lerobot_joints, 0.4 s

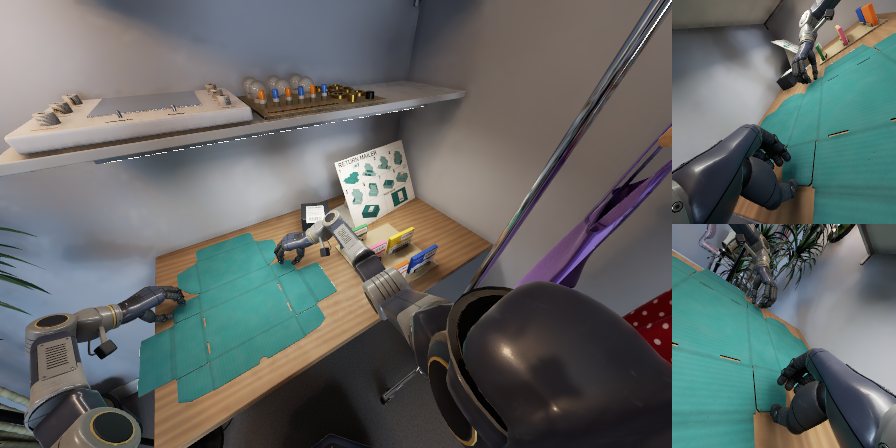R joints 20 53 -22 30 75 -70 -87, 660 -175 23, 16 30 -94, 43 84 34, 27, tips 14 25 124, 21 67 125, 4 67 125, -12 68 122, -28 70 109. L joints 9 53 23 31 40 -79 -93, 659 186 22, 16 -30 -94, -45 82 -34, 26, tips 15 -26 124, 21 -67 125, 4 -68 126, -12 -68 122, -28 -70 109. Torso joints 580. Base. Camera 107 -45 651, 66 -40 -64, -52 -86 0
{"right_j1.pos": 20.1, "right_j2.pos": 53.1, "right_j3.pos": -21.8, "right_j4.pos": 30.3, "right_j5.pos": 74.9, "right_j6.pos": -70.1, "right_j7.pos": -87.3, "right_grip.pos": 28, "right_thumb_x.pos": 14.1, "right_thumb_y.pos": 25.1, "right_thumb_z.pos": 124.2, "right_index_x.pos": 21.0, "right_index_y.pos": 67.3, "right_index_z.pos": 125.5, "right_middle_x.pos": 4.1, "right_middle_y.pos": 67.3, "right_middle_z.pos": 124.7, "right_ring_x.pos": -12.4, "right_ring_y.pos": 67.8, "right_ring_z.pos": 121.7, "right_little_x.pos": -27.6, "right_little_y.pos": 70.3, "right_little_z.pos": 109.2, "left_j1.pos": 9.0, "left_j2.pos": 52.7, "left_j3.pos": 23.1, "left_j4.pos": 30.8, "left_j5.pos": 39.6, "left_j6.pos": -78.7, "left_j7.pos": -92.9, "left_grip.pos": 27, "left_thumb_x.pos": 15.3, "left_thumb_y.pos": -26.0, "left_thumb_z.pos": 123.9, "left_index_x.pos": 20.9, "left_index_y.pos": -67.2, "left_index_z.pos": 125.5, "left_middle_x.pos": 4.1, "left_middle_y.pos": -67.5, "left_middle_z.pos": 125.5, "left_ring_x.pos": -12.4, "left_ring_y.pos": -67.6, "left_ring_z.pos": 121.7, "left_little_x.pos": -27.6, "left_little_y.pos": -69.8, "left_little_z.pos": 109.3, "t1.pos": 579.6, "forward.pos": 0.0, "left.pos": 0.0, "turn_left.pos": 0.0}

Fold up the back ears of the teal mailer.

{"right_j1.pos": 20.4, "right_j2.pos": 53.0, "right_j3.pos": -21.8, "right_j4.pos": 32.7, "right_j5.pos": 74.5, "right_j6.pos": -71.0, "right_j7.pos": -85.2, "right_grip.pos": 14, "right_thumb_x.pos": 17.7, "right_thumb_y.pos": 28.3, "right_thumb_z.pos": 123.8, "right_index_x.pos": 20.9, "right_index_y.pos": 67.0, "right_index_z.pos": 125.0, "right_middle_x.pos": 4.1, "right_middle_y.pos": 66.7, "right_middle_z.pos": 124.4, "right_ring_x.pos": -12.5, "right_ring_y.pos": 67.7, "right_ring_z.pos": 121.8, "right_little_x.pos": -27.5, "right_little_y.pos": 70.8, "right_little_z.pos": 109.3, "left_j1.pos": 7.1, "left_j2.pos": 51.4, "left_j3.pos": 23.0, "left_j4.pos": 35.6, "left_j5.pos": 39.6, "left_j6.pos": -80.1, "left_j7.pos": -90.0, "left_grip.pos": 29, "left_thumb_x.pos": 15.4, "left_thumb_y.pos": -24.0, "left_thumb_z.pos": 124.3, "left_index_x.pos": 20.9, "left_index_y.pos": -67.3, "left_index_z.pos": 125.0, "left_middle_x.pos": 4.1, "left_middle_y.pos": -67.6, "left_middle_z.pos": 125.5, "left_ring_x.pos": -12.4, "left_ring_y.pos": -67.6, "left_ring_z.pos": 121.7, "left_little_x.pos": -27.6, "left_little_y.pos": -69.5, "left_little_z.pos": 109.2, "t1.pos": 579.5, "forward.pos": -0.2, "left.pos": 0.0, "turn_left.pos": 0.0}
